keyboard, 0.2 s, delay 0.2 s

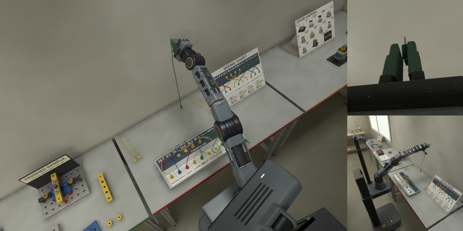R -82 666 937, -49 -2 87, -41 89 -21, 12. Base. Camera 1287, -11 81 58, 99 13 0

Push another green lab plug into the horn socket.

> a10 f13 s8 k4 q2 j2 x12
